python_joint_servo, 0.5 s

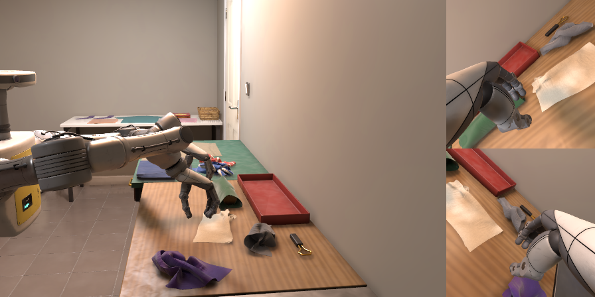R joints 94 66 -81 99 -101 62 -132, 658 -173 134, 0 0 -100, 98 18 0, 37, tips 14 24 134, 25 77 136, 7 77 135, -12 78 131. L joints 70 57 -53 116 59 -84 61, 675 166 133, 0 0 -100, -99 17 0, 38, tips 14 -23 134, 25 -78 135, 6 -78 135, -12 -78 131. Torso joints 554. Base. Camera 601 -1314 571, 11 97 -21, 99 -11 1
right.servo_j([1.645, 1.157, -1.405, 1.721, -1.770, 1.078, -2.303])
right.gripper.move(0.037)
right.move_thumb(0.014, 0.024, 0.134)
right.move_index(0.025, 0.077, 0.136)
right.move_middle(0.007, 0.077, 0.135)
right.move_ring(-0.012, 0.078, 0.131)
left.servo_j([1.221, 0.991, -0.923, 2.026, 1.028, -1.459, 1.068])
left.gripper.move(0.038)
left.move_thumb(0.014, -0.023, 0.134)
left.move_index(0.025, -0.078, 0.135)
left.move_middle(0.006, -0.078, 0.135)
left.move_ring(-0.012, -0.078, 0.131)
torso.move(0.554)
base.move(0.000, 0.000, 0.000)

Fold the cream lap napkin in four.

right.servo_j([1.644, 1.154, -1.406, 1.715, -1.765, 1.080, -2.308])
right.move_index(0.025, 0.078, 0.135)
right.move_middle(0.007, 0.078, 0.135)
right.move_ring(-0.011, 0.079, 0.132)
left.servo_j([1.219, 0.954, -0.952, 1.973, 1.003, -1.429, 1.049])
left.gripper.move(0.032)
left.move_thumb(0.015, -0.030, 0.133)
left.move_index(0.025, -0.075, 0.135)
left.move_middle(0.006, -0.076, 0.135)
left.move_ring(-0.012, -0.077, 0.131)
